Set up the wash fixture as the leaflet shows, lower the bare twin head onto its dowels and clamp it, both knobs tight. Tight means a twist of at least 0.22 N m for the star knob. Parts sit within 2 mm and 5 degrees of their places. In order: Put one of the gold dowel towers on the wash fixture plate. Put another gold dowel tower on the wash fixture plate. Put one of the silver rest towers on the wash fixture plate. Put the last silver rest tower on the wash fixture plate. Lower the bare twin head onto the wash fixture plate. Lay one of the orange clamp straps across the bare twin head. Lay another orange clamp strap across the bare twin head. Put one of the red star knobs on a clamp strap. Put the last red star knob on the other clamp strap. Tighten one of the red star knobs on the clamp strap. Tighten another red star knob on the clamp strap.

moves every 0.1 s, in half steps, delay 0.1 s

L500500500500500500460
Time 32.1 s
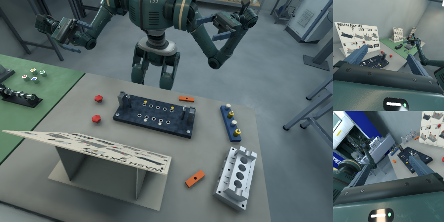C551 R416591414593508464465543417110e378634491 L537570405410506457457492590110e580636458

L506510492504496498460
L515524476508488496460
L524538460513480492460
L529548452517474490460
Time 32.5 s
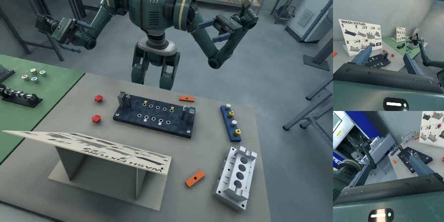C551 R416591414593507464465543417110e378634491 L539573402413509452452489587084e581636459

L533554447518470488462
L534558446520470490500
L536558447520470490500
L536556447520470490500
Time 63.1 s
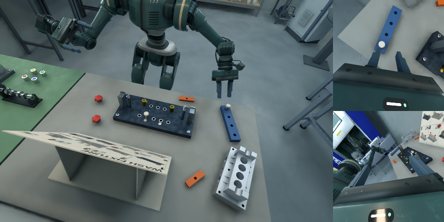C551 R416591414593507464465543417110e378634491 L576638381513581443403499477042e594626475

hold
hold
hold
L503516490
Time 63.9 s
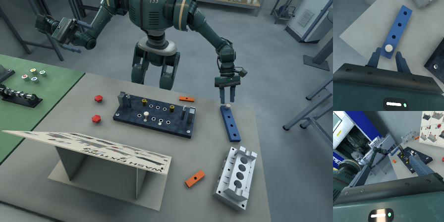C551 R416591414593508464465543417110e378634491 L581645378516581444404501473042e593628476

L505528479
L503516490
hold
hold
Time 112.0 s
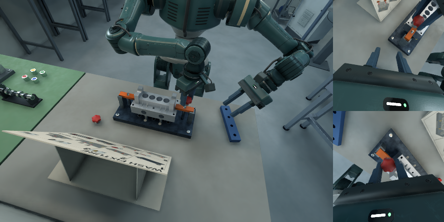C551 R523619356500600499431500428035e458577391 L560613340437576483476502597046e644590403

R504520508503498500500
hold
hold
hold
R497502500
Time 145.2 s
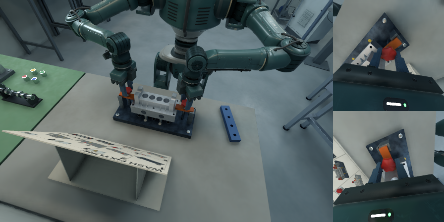C551 R461627373500600500537500593036e408580426 L523626356499600500535500406036e598568362

hold
hold
R500498500497496500500 L500500500500496500500
R500500500499472502500 L500500500498472499500
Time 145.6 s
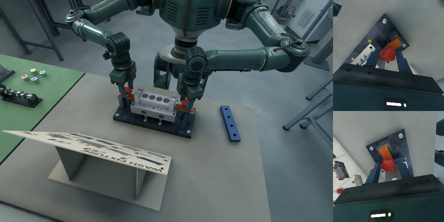C551 R461628373501600499537500593047e408580426 L523627356500600500536500407047e597568362

R500500500500442500500 L500500500498442499500
R500500500500412500500 L499500502500414500500
R500500500499396502500 L500500500500396500500
R502500501499388502500 L500500500500388500500
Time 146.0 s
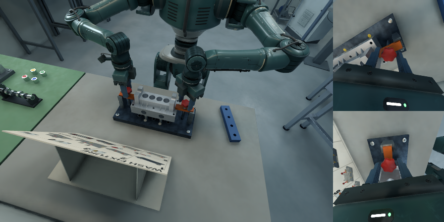C551 R461627373501600499501501600047e407579426 L523627356500600500567500426047e597568362

R500500500499386502500 L500500500497386500500e500500500
R500498500499386502500 L500500500497386500500
R500500500500386503500 L500500500500386500500
R500500500500386503500 L500500500500386500500
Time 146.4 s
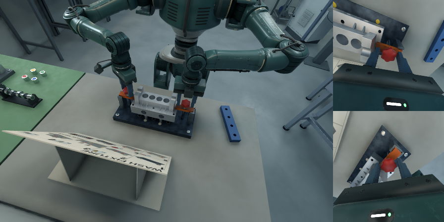C551 R461627373501600499429502570047e407577426 L523626356500600499600500497047e597569362

R501500498500386500500 L500500500500386500500
R500500500500386500500e497482498 L500500500500386500500
R499500502499386502500 L500500500499386502500
R500498500499386502500 L500500500497386500500
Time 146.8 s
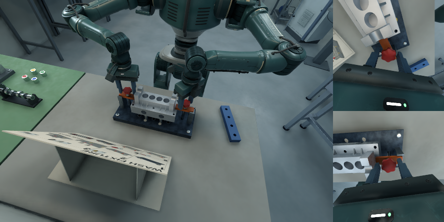C551 R461628373501600500400501496047e407575426 L523627356500600500571499571047e597571363

R500500500499386502500 L500500500498386499500
R500500500499386502500 L500500500500386500500
R500500500500386503500 L500500500500386500500
R500500500502386501500 L500500500500386500500
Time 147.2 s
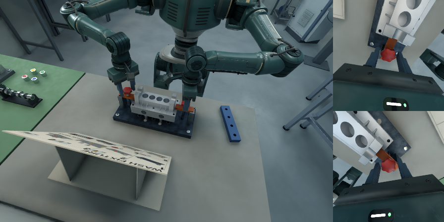C551 R461627373501600499435500424047e406573425 L523626356500600500497500600047e597574363

R500500500502386501500 L498500499500386500500
R500500500499386502500 L500500500498386499500
R501500498499386502500 L500500500498386499500
R500500500499386502500 L500500500499386502500
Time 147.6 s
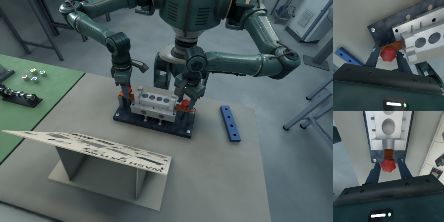C551 R461627374500600500500500400047e406572425 L523627356500600501432500573047e597577364

R500500500500386500500 L500500500499386502500
R500500500502386501500 L500500500500386500500
R500500500500386503500e500488497 L499500502500386500500
R500500500499386502500 L500500500500386500500
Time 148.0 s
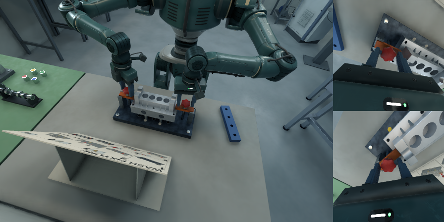C551 R461627373500600500580499440047e406571425 L523626356500600500400500490047e597580365

R500500500499386502500 L500500500500386500500e496508502
R500500500499386502500 L500500500500386500500
R500500500500392503500 L500500500498392499500
R500500500502424501500 L500500500500422500500
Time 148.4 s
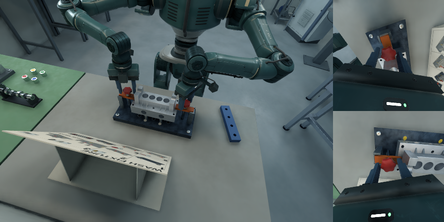C551 R461627373500600499599500517047e406569425 L523626356500600500439500421047e597582365

R500500500500458500500 L500500500500458500500
R500500500500484500500 L500500500500484500500
R500500500
R500500500500500500500
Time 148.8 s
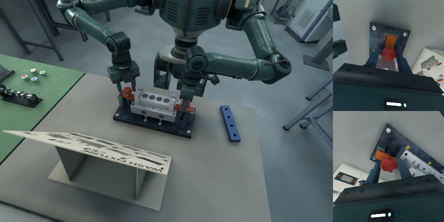C551 R461627373500600499585500552047e406568425 L523626356500600500473500404047e596584366

hold
R500500500500500500460 L500500500500500500460
R500500500500500500460 L500500500500500500460
R500500500500500500460 L501500498500500500460
R500500500500500500490 L501500498500500500462
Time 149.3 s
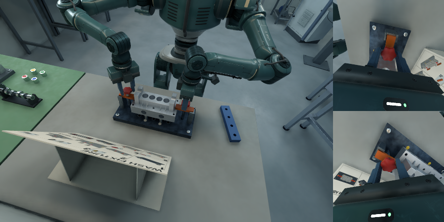C551 R461627373500600499585500553038e406568425 L523626356500600500473500404038e596584366

R500500500500506500490 L501500498500504500500
R500500500500530500490 L501500498500528500500
R500500500500558500490 L501500498500558500500
R500500500501586498500 L501500498501588498500
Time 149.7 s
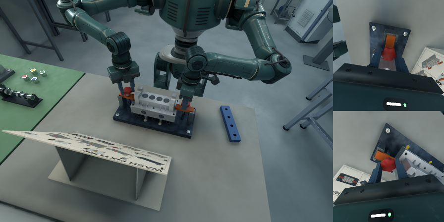C551 R461627373500600499589500545036e406568425 L523626356500600500466500406036e596584366

R500500500500604497500 L501500498501606498500
R500500500500612497500e500498500 L500500497501612498500
R500500500500612497500 L500502497501614498500
R500500500500614497500 L500502497501616498500
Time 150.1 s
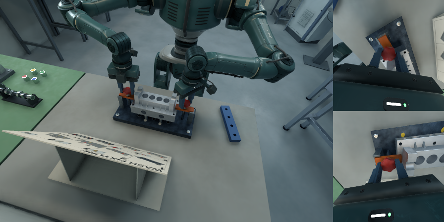C551 R461627373499600499598501478036e406569425 L523626356500600500414500449036e597581365

R503500500500614497500 L500502497501616498500
R503500500498614496500 L500502497501614498500
R503500500498614496500 L498502496501614498500
R503500500498614496500 L497502498501616498500
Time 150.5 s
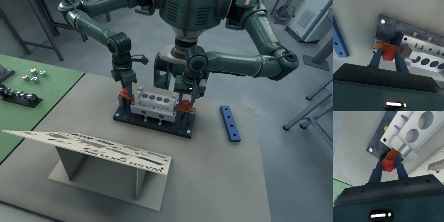C551 R460628374499600500560501420036e407571424 L523626356500600500402500518036e598578364

R503500500496614495500 L497502498500616500500
R503500500496614495500 L497502498500616500500
R503500500495614497500 L497502498500616500500
R502500497497614498500 L496502499500616500500
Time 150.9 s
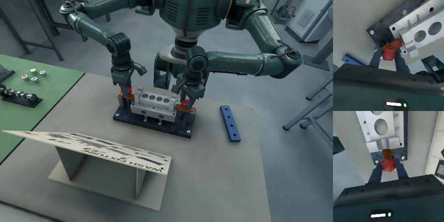C551 R461628374500600501472501404036e407573425 L523627356500600500454500589036e598575364

R502500497497614498500e500506503 L496502499500616500500
R502500497497614498500 L496502499500616500500
R502500497497614498500 L496502499500616500500
R501500498497614498500 L496502502500616500500
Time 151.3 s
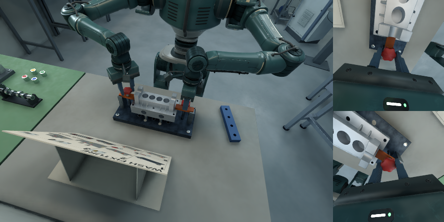C551 R461628374501600501411501454036e407574425 L523627356500600500534500594036e598573363

R500500497497614498500 L496502502500616500500
R500500497497616498500e499506504 L496502502501616498500
R500500497498616499500 L496502502501616498500
R500500497498614499500 L498502503501616498500
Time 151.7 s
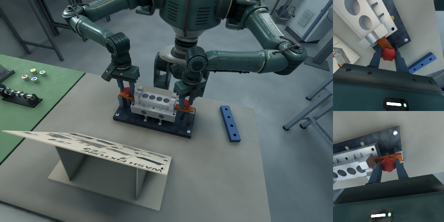C551 R461628374501600501406501534036e407576426 L523627356500600500592500540036e598571363

R500500497498614499500 L498502503501616498500
R500500497498614499500 L498502503501616498500
R498500499498614499500 L500502503501616498500
R498500499498614499500e499506504 L500502503501614498500
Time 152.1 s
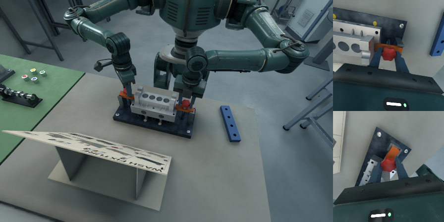C551 R461628374501600500460500592036e407579426 L523627356500600499592500460036e598569363

R498502499498608499500 L500502503501608498500
R498500499498578499500 L500502503501578498500
R498500499498544499500 L502502501501544498500
R498500499498518499500 L502502501501518498500
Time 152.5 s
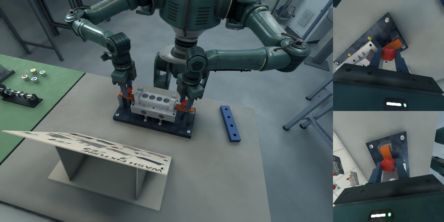C551 R461628373500600500530500595036e408580426 L523627356499600500543500410036e598567362

hold
hold
R498500499498500499514 L502502501501500498514
R498500499498500499511 L502502501501500498511
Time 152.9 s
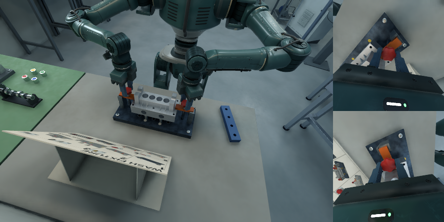C551 R461628373500600500538500593036e408580426 L523627356499600500535500406036e598567362

hold
hold
R499502502500494500500 L500500500500494500500
R499502502499470502500 L500500500500470500500
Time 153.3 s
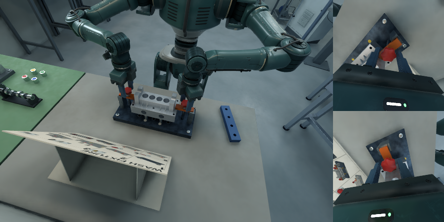C551 R461628373501600499538501592047e408580426 L523627356500600500535500406047e597567362

R500500500499440502500 L500500500500442500500
R501498498499414502500 L500498500498414499500
R500500500500396500500 L498498499498396499500
R500500500500388500500 L498500499500388500500
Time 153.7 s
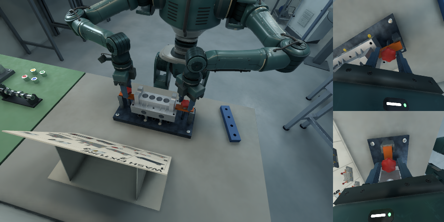C551 R461628373501600499501501600047e408579426 L523627356500600500567500426047e597568362

R500500500499386502500 L500502500500386500500
R500500500499386502500 L502500501500386500500
R502500501499386502500 L500500500497386500500
R500500500500386503500 L500500500498386499500e500502500
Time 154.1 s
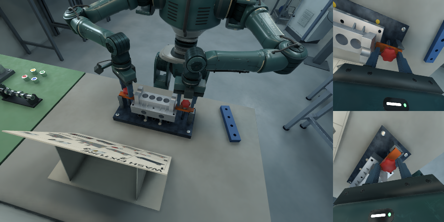C551 R461628373501600499436502577047e407578426 L523627356501600500599500487047e597570363

R500500500499386502500 L500500500500386500500
R500500500500386500500e498482496 L500500500499386502500
R500500500502386501500 L500500500499386502500
R501498498499386502500 L500500500500386500500
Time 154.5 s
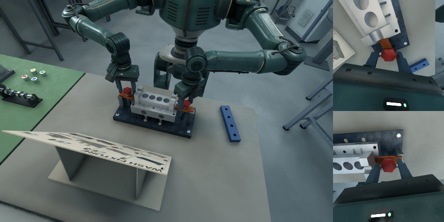C551 R461628374501600500400501496047e407575426 L523627356500600500571500571047e597571363

R500500500499386502500 L500500500500386500500
R499500502499386502500 L500500500498386499500
R500500500499386502500 L500500500498386499500
R500500500499386502500 L498500499500386500500
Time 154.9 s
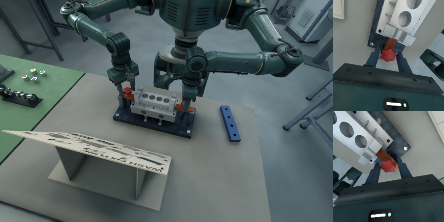C551 R461628373501600500434500424047e406573425 L523627356500600500497500600047e597574363

R500500500500386503500 L498500499499386502500
R500500500502386501500 L500500500500386500500
R501500498502386501500 L502500501500386500500
R500500500499386502500 L500500500500386500500
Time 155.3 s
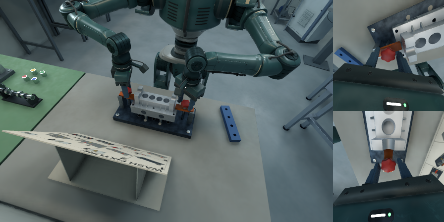C551 R461628373500600500510500401047e406572425 L523627356500600500425500566047e597577364

R500500500499386502500 L500500500498386499500
R500500500499386502500 L500500500498386499500
R500500500502386501500e500486497 L500500500500386500500e499508502
R500500500500386503500 L500500500500386500500
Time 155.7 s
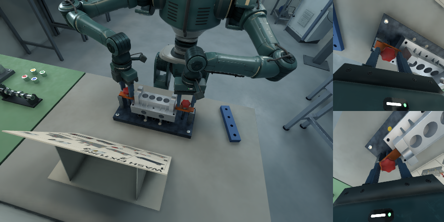C551 R461628373500600499580499440047e406571425 L523627356500600500400500490047e597580365

R501500498499386502500 L500500500500386500500
R500500500499386502500 L500500500500386500500
R500500500500392503500 L498500499498392499500
R500500500502422501500 L500500500498424499500
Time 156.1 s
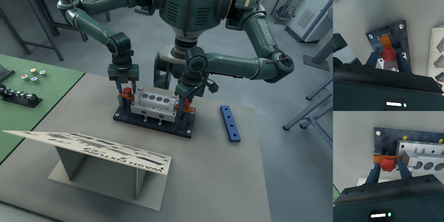C551 R461628373500600499599500517047e406569425 L523627356500600500439500421047e597582365

R500500500500456500500 L500500500500458500500
R500500500500482500500 L500500500500484500500
hold
hold
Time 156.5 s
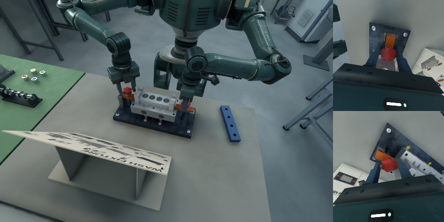C551 R461628373500600499585500553047e406568425 L523627356500600500473500404047e596584366

hold
R500498500500502500460 L500500500500500500460
R500498500500500500460 L502500501500500500460
R500500500500500500460 L502500501500500500460
R500500500500500500463 L500500500500500500462
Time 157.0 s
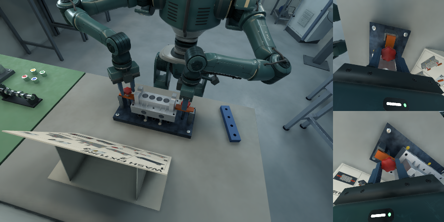C551 R461628373500600499585500553037e406568425 L523627356500600500473500404037e596584366

hold
hold
R500500500500516500500 L500500500500516500500
R500500500500544500500 L500500500500544500500
R500500500500574500500 L500500500500574500500
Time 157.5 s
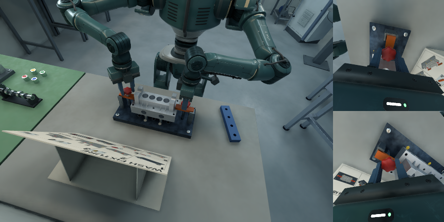C551 R461628373500600499587500550036e406568425 L523627356500600500469500405036e596584366

R500500500500596497500 L500500500500596500500
R500502500500608497500e498500503 L500500500500608500500
R500502500500614497500 L500500500502614501500
R500502500500614497500 L498500499503614500500
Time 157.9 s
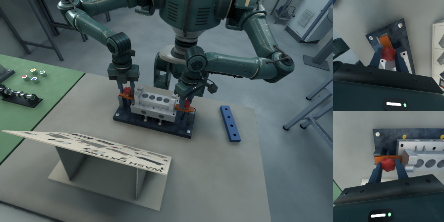C551 R461628373499600499599501489036e406569424 L523627356500600500419500441036e597581365

R502502501500614497500 L498500499501614498500
R502502501498614496500 L498502499501614498500
R502502501498614496500 L498502499501614498500
R503502500498614496500 L498502499501614498500
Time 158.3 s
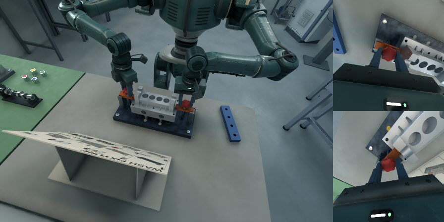C551 R460628373499600500560501420036e407570424 L523627356500600500402500519036e597578364

R503502500498614496500 L498502499501616498500
R503502500496614495500 L498502499501616498500
R503502500495614497500 L497502500501614498500
R503502500495614497500e498504506 L497502500501614498500
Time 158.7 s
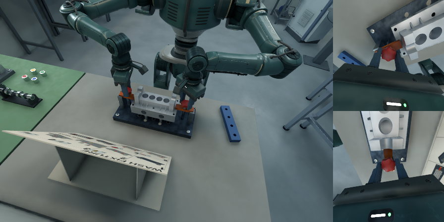C551 R460628374499600502483501401036e407573425 L523627356500600500447500585036e598575364

R501502498497614498500 L497502500501614498500
R502502497497614498500 L497502500500614500500
R502502497496614499500 L497502500500614500500
R502502497496614499500 L496502502500614500500
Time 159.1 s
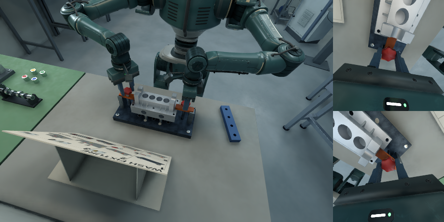C551 R461628374501600501416501445036e407574425 L523627356500600500525500597036e598573363

R500502497498614499500 L496502502500616500500
R500502497498614499500 L496502502501616498500
R500502497498614499500 L498502503501614498500
R500502497498616499500e498502503 L498502503501614498500
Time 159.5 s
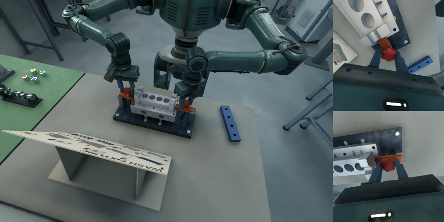C551 R461628374501600500403501523036e407576426 L523627356500600500588500548036e598571363

R500502497498616499500 L498502503501614498500
R498502496498614499500 L499502504501614498500
R497502498498614499500 L499502504501616498500
R497502498498614499500 L500502503501614498500
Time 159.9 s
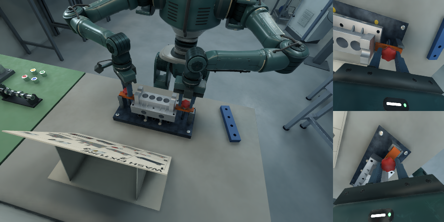C551 R461628374501600500450501587036e407577426 L523627356500600499595500469036e598569363

R497502498498614499500 L500502503501612498500
R496502499498596499500 L500502503501592498500
R497502500498562499500 L500502503501560498500
R497502500498532499500 L502502501501530498500
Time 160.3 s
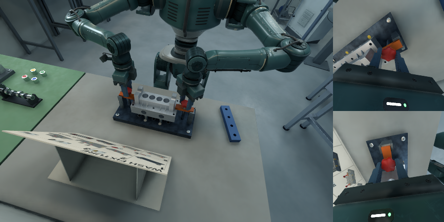C551 R461628373500600500525500597036e408580426 L523627356499600500548500412036e598568362

hold
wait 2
R500500500500500500500
hold
hold
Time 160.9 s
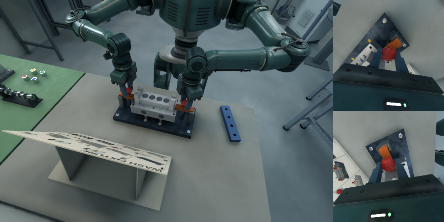C551 R461628373500600500538500592036e408581426 L523627356499600500536500407036e598567362

hold
R500500500500500500514 L502502501501500498514
R500500500500500500511 L502502501501500498511
hold
hold
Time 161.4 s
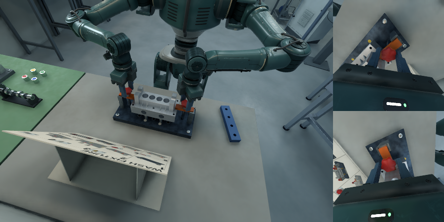C551 R461628373500600500538500592047e408581426 L523627356500600500536500407046e598568362

R500500500498488499500 L499498502500490500500
R497502500498462499500 L499498502500462500500
R497502500497434500500 L500500500498432499500
R497500500499408502500 L498500499498408499500
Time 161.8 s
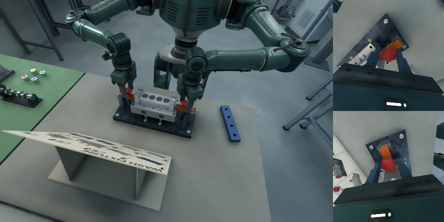C551 R461628373501600499527501596047e408580426 L523627356500600500546500411047e598568362

R500500500499392502500 L498500499500394500500
R500500500500386500500 L500500500499388502500
R500500500500386500500 L501500498498386499500
R500498500499388502500 L500500500500386500500
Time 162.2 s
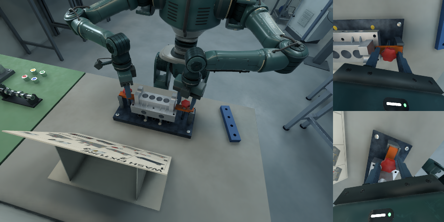C551 R461628373501600499457502590047e407579427 L523627356500600500593500463047e597569363

R500500500499398502500 L500500500499398502500
R500500500499424502500 L502500501500428500500
R500500500499456502500 L500500500500460500500
R500500500500480500500 L498500499500484500500
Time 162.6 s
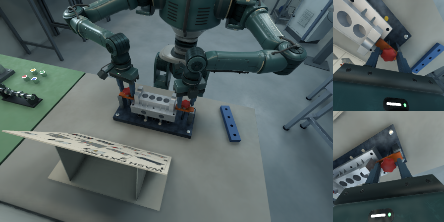C551 R461628373502600499409502541047e407577426 L523627356500600500595500531047e598571363

hold
L500500500
L500500500500500500500
hold
L501500498
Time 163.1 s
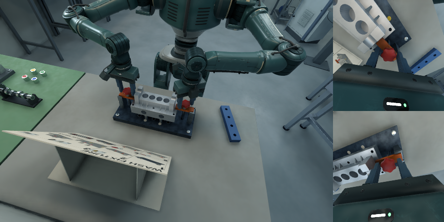C551 R461628373502600499406502533047e407577426 L523627356500600500592500538047e597571363

hold
L503500500
hold
hold
hold
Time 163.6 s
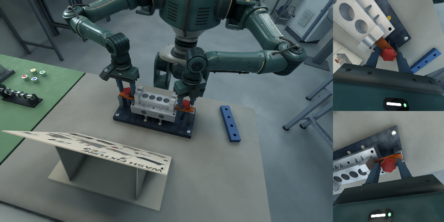C551 R461628374502600499406502533047e407577426 L523627356500600500592500538047e598571363

R502500501500500500460 L500500500500500500460
R502500501500504500460 L500500500500504500460
R502500501500522500460 L500500500500522500460
R502500501500542500490 L500500500500540500500
